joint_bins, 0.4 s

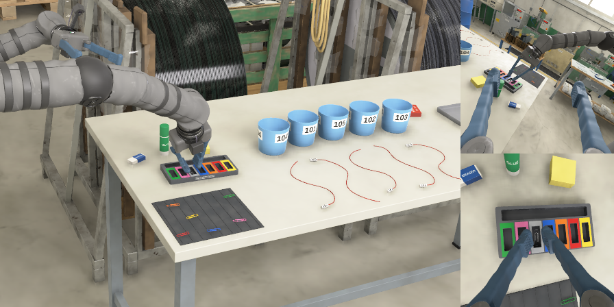R joints 92 -12 -140 45 -32 43 -96, 651 163 37, 10 49 -87, 93 26 25, 16. L joints -20 44 39 107 -76 87 -77, 420 404 244, 55 -83 -7, -79 -55 28, 124. Camera 409 -1595 1007, 17 87 -47, 98 -17 5

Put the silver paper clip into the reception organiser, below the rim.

152 152 155 165 89 133 155 33 128 128 128 128 128 128 128 255
